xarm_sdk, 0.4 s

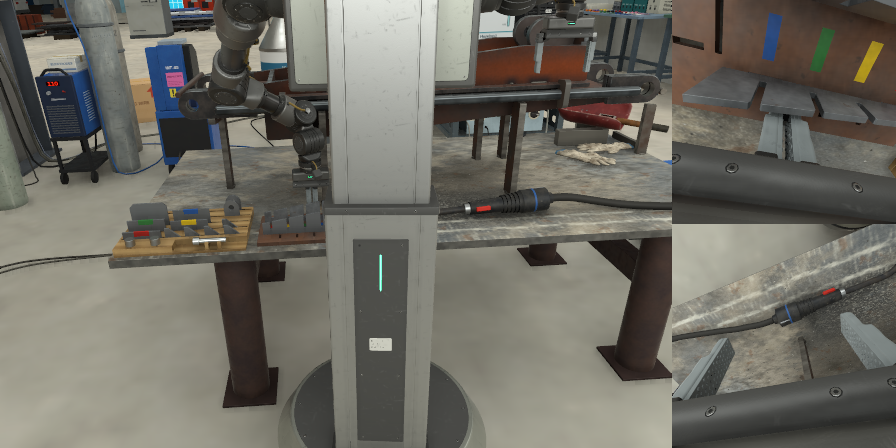R 356 -462 463, 0 0 -100, 0 100 0, 110. L 423 209 51, 0 0 -100, -13 99 0, 5. Base. Camera -1046 3 678, 90 8 -42, 8 -100 -4
right.set_servo_cartesian([355.6, -461.6, 463.2, 180.0, 0.0, 180.0])
right.set_gripper_position(850)
left.set_servo_cartesian([423.4, 209.0, 51.2, -179.9, 0.2, -172.5])
left.set_gripper_position(39)
base.move(0.0, 0.0, 0.0)

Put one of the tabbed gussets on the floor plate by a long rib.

right.set_servo_cartesian([355.6, -461.5, 463.3, 180.0, 0.0, 180.0])
left.set_servo_cartesian([423.3, 207.8, 42.5, -180.3, -0.2, -172.5])
left.set_gripper_position(0)
